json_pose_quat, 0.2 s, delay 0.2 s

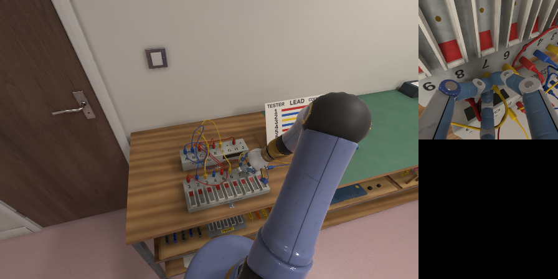R 468 -133 853, 35 45 -82, 49 66 57, 1, tips 0 -2 141, 11 5 145, -11 5 145. Base. Head -15 44. Camera 18 130 1509, 70 -19 -69, -26 -97 0
{"arm": {"position": [0.468, -0.133, 0.853], "rotation": [0.097, 0.300, 0.906, 0.281], "gripper": 0.001, "thumb": [0.000, -0.002, 0.141], "index": [0.011, 0.005, 0.145], "middle": [-0.011, 0.005, 0.145]}, "base": [0.000, 0.000, 0.000], "head": [-0.263, 0.765]}

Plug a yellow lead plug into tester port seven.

{"arm": {"position": [0.470, -0.131, 0.852], "rotation": [0.096, 0.301, 0.906, 0.280], "gripper": 0.026, "thumb": [0.000, -0.022, 0.147], "index": [0.019, 0.011, 0.147], "middle": [-0.019, 0.011, 0.147]}}
